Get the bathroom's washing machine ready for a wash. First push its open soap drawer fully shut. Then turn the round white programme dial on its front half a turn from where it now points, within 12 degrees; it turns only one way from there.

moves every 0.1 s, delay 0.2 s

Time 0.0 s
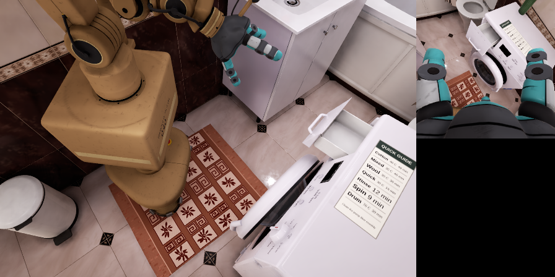C559 R529602371581558487477510403133t500420620i570540620m430540620e399515393

hold
R504501500498499501500t500504500i497498500m503498500
R510502501495497503500t500507500i494496500m506496500
R518504502492494507500t500510500i491495500m509495500
R525506503488491509500t500511499i491495499m509495499
R532510504485489511500t500511499i491495499m509495499
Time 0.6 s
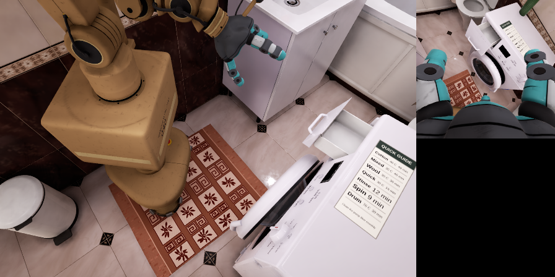C559 R532603371579559486480504402130t500425620i565538620m435538620e402514392

R537514505483488512500t500511499i491495499m509495499
R539518506482488513500t500511500i491495500m509495500
R539521507481488513500t500511500i490494500m510494500
R539525508481487514500t500505500i494497500m506497500
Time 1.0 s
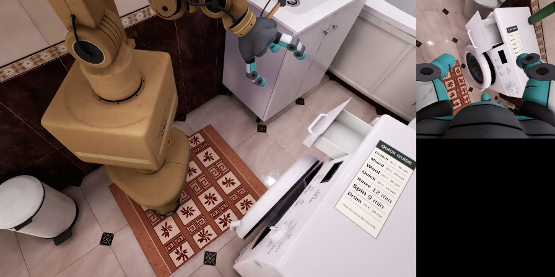C559 R546608373571568484497479402105t500437619i555532619m445532619e421511389

R539529509482487514500t500513499i484491498m516491498
R539533510482488513500t500502500i499499500m501499500
R537537511482489512500t500503500i496498500m504498500
R534541510483490512500t500497501i503502501m497502501
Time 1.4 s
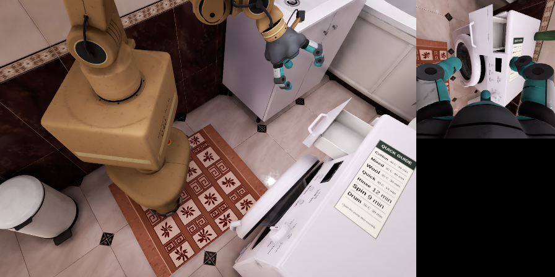C559 R563619377561575475521455414081t500448619i544525619m456525619e448513388

R531544510484490512500
R527547509486491511500i502501500m498501500
R524549507488492509500
R521551503489494508500
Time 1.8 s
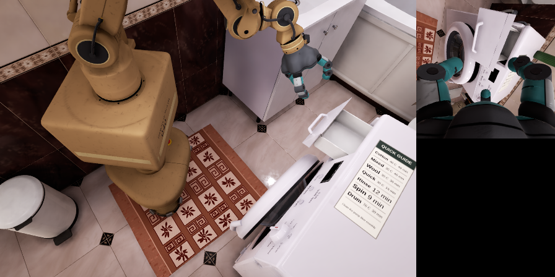C559 R579640382552577463545439434084t500447620i545526620m455526620e480528394

R520551498491495506500
R520543491494497504500
R520532483497498503500
R520518480
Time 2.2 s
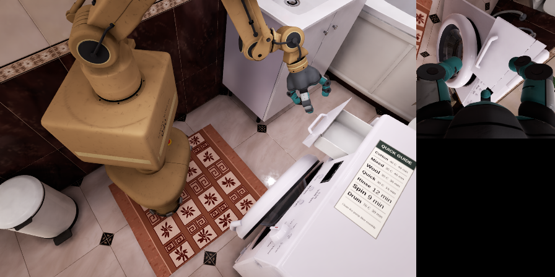C559 R587660382548576457554435447085t500447620i546526620m454526620e494542397

R519507480
R519501481
R521499479
R524499478
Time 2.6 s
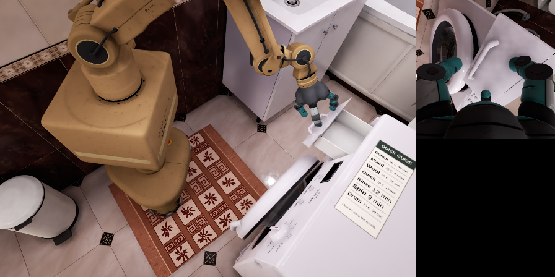C559 R595667374547577456556436448085t500447620i546526619m454526619e502552394

R526499476
R525499476
R523500477
R519500482
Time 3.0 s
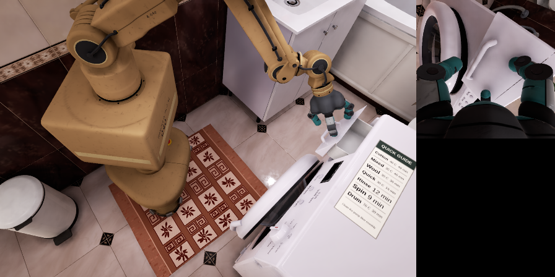C559 R607666363547577456556436448085t500447620i546526619m454526619e506558387

R513500487
R509499491
R507499492
R505500494
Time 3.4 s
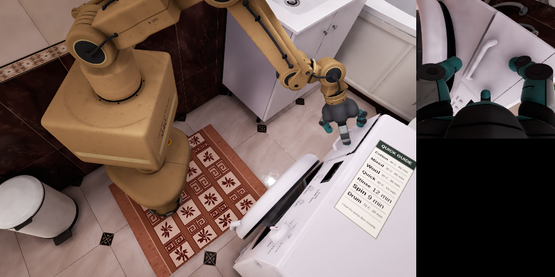C559 R613666357547577456556436448085t500447620i546526619m454526619e508561385

hold
R504502496i502501501m498501501
R504502495
Ri503502501m497502501
R500501497500500501500m497502502
R494500501499500502500m496502502
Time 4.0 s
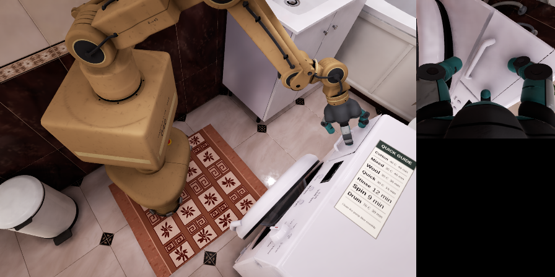C559 R614666357547576456556435448082t500447620i544525619m456525619e508562384

R482500498495499504500i504502501
R471501491489497507500i502501501
R464501481485496511500i499500500m500500499
R462502473482496514500m501499499
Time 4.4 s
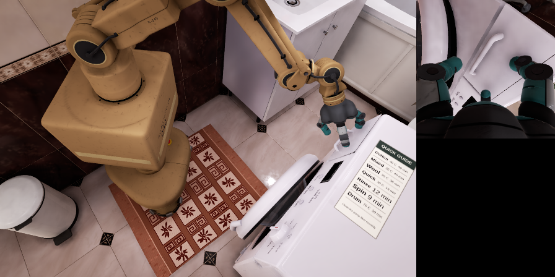C559 R609666355545576452559435453087t500447620i547527620m453527621e507560384

R462502467481497516500
R462501465481497517500
R462500463481498517500
R462498462482499518500
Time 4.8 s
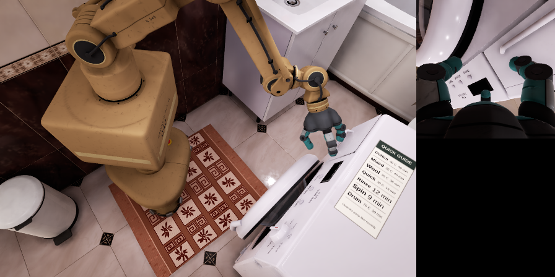C559 R591667341532568434577440476086t500447620i546527620m454527620e506558382

R463497463482500519500
R463497465483500519500
R462496465483501520500
R461494465484502521500
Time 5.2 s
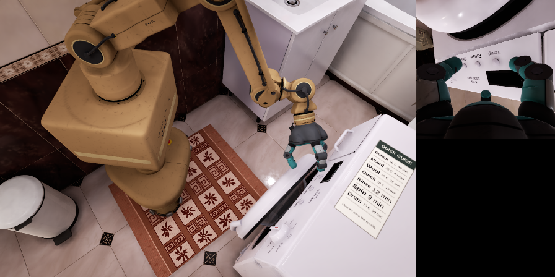C559 R576666325518555418591458492086t500447620i546527620m454527620e506560377

R460493466485503521500
R459493467485504522500
R460494467486505523500
R460494468487506523500
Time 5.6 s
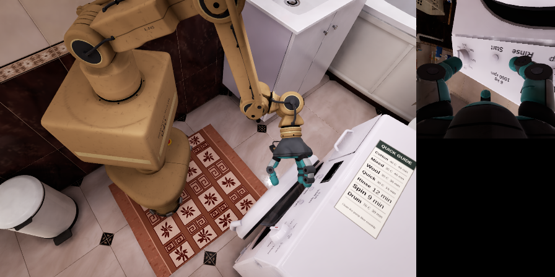C559 R559663310501538407599487495086t500447620i546527620m454527620e507563371

R464496469488507522500
R470499470490507519500
R480502474493505514500
R489504481496503508500
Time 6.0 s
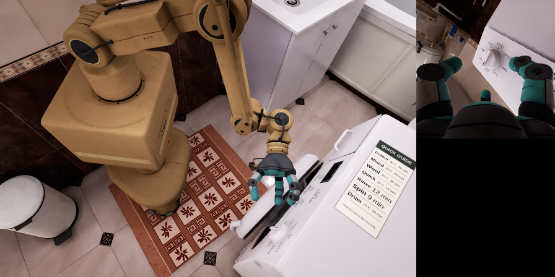C559 R544662297484519403598516487086t500447620i546527620m454527620e508570363

R496504489
R499502495
hold
hold
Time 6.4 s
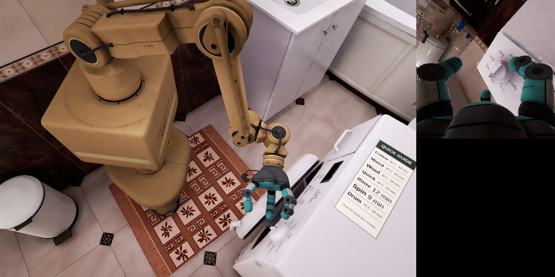C559 R541663291480515403596523484086t500447620i546527620m454527620e508574359

R500500499
R500501496t500504500i497498500m503498500
R501502492t500507500i494496500m506496500
R502502488t500510500i491495500m509495500
R502503485t500512500i490494500m510494500
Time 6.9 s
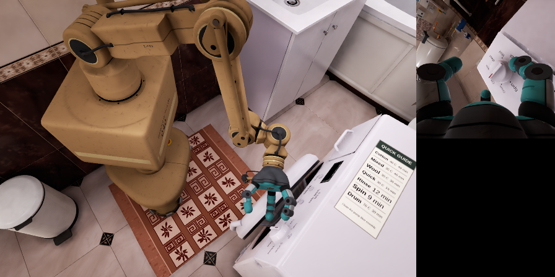C559 R541664290480515403596523484083t500448620i545526620m455526620e508575358

R501503485t500512500i489494500m511494500
R502503488t500507500
R502502491t500504499i495497499m505497499
R502501493t500502500i499499500m501499500
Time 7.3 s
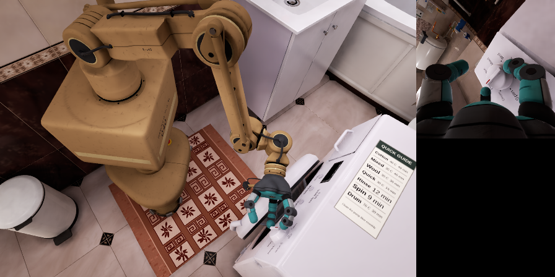C559 R542665284480515403596523484059t500461620i535520620m465520620e507577355

R501501495t500502499i498499499m502499499
Rt500506498i493496497m507496497
R501501499503502497500t500509496i488493495m512493495
R500501499508504493500t500509496i486492494m514492494
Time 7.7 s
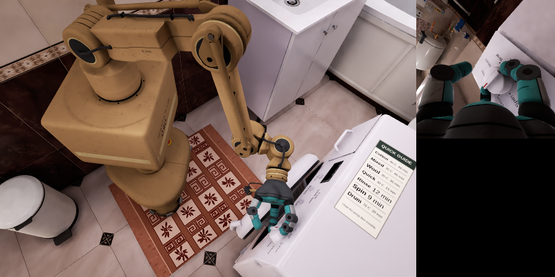C559 R543665282480515403596523484054t500464620i533519620m467519620e507577354

R500500499513505488500
R500500499517506484500t500503499
R500501499520507482500
R500501499521508481500
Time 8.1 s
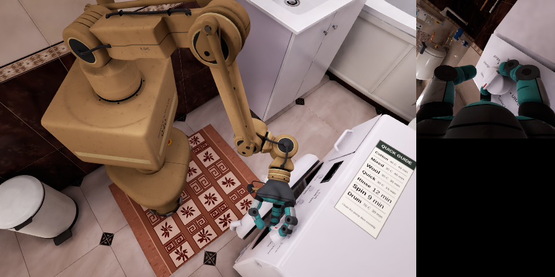C559 R543666281478527406597515481046t500473616i531518619m468519619e505572354

R500501499521508480500
R500501499521508481500
R500501499521508481500
R500501499521508481500
